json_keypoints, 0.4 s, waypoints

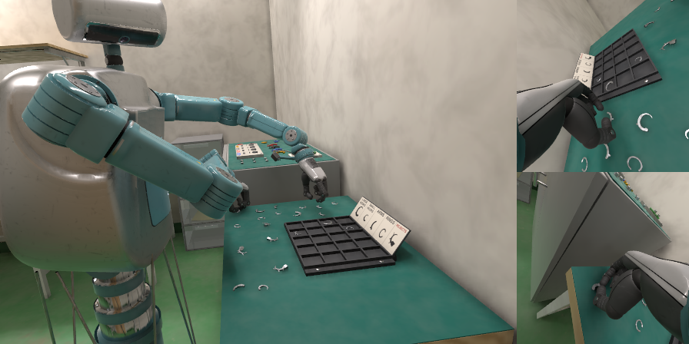R 337 227 -3, 0 0 -100, 74 68 0, 0, tips 18 38 106, 19 53 107, 7 43 70. L 578 131 41, 0 0 -100, -42 91 0, 9, tips 18 -30 106, 18 -64 108, 7 -44 74. Base. Camera 338 -770 372, 7 97 -23, 99 -9 -8
{"right": {"points": [337.9, 227.5, 117.5, 330.0, 220.5, -2.5, 344.8, 234.0, -2.6], "thumb": [17.8, 37.9, 105.9], "index": [19.4, 53.0, 107.5], "middle": [6.6, 43.3, 69.6]}, "left": {"points": [577.3, 131.0, 161.5, 571.5, 144.3, 41.4, 584.0, 117.7, 41.5], "thumb": [17.9, -29.6, 106.4], "index": [17.7, -64.2, 107.9], "middle": [6.5, -43.8, 73.9]}, "base": [0.0, 0.0, 0.000]}

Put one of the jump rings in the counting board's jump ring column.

{"right": {"points": [343.0, 221.6, 146.4, 335.2, 214.6, 26.5, 350.0, 228.1, 26.4], "thumb": [17.8, 39.9, 104.9], "index": [19.4, 51.0, 106.5], "middle": [6.6, 43.2, 66.6]}, "left": {"points": [567.7, 195.5, 156.8, 564.3, 209.9, 36.8, 570.8, 181.0, 36.8], "thumb": [17.9, -30.0, 107.0], "index": [18.3, -63.9, 107.9], "middle": [6.5, -43.9, 74.1]}, "base": [0.0, 0.2, 0.000]}
